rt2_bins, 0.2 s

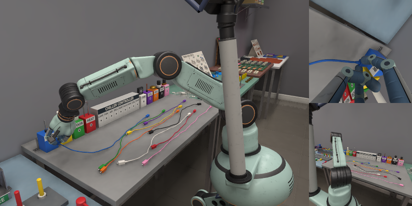R 523 486 891, 51 0 -86, 86 -1 51, 19, tips 0 28 101, 12 3 143, -11 2 143. Base. Camera -253 933 1354, 53 -77 -34, -82 -57 1

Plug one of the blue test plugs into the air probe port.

0 141 131 115 128 126 133 228 128 128 128 128 128 128 128 128 128 128 128 128
